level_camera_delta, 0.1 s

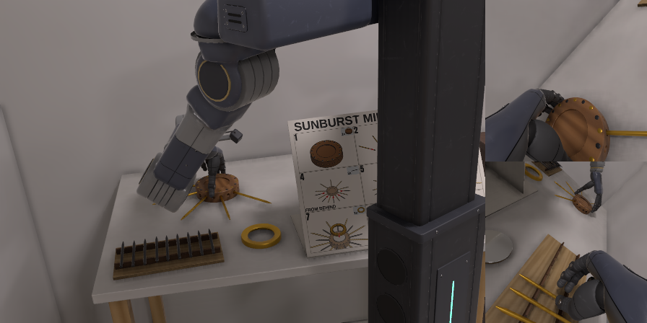R 349 618 1427, 0 100 0, -100 0 -10, 10, tips 15 34 125, 24 59 125, 6 59 125, -10 40 66, -21 39 59. L -130 648 1347, 0 100 0, -16 0 -99, 96, tips 15 17 121, 21 -112 121, 4 -112 122, -13 -106 121, -28 -103 103. Base. Camera 1479, -4 40 91, 100 9 0

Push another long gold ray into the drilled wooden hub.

R499504500500500500501t500501500i500500500m500501500r500500500l500500500 L500501501500500500500t501477505i499511504m500507502r500504501l500500500 B500500500
